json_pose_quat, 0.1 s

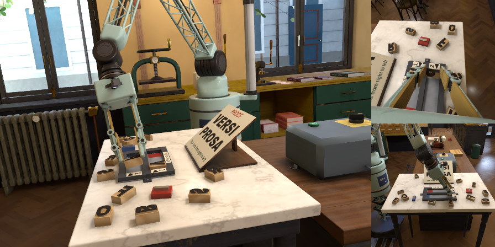R 912 -79 76, 40 33 -86, 44 -89 -14, 50. Base. Camera 1707 354 356, -93 -29 -23, -28 96 -8
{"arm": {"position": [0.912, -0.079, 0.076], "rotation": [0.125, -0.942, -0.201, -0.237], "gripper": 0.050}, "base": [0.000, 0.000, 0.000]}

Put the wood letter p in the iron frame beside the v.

{"arm": {"position": [0.913, -0.079, 0.064], "rotation": [0.125, -0.940, -0.201, -0.245], "gripper": 0.045}}
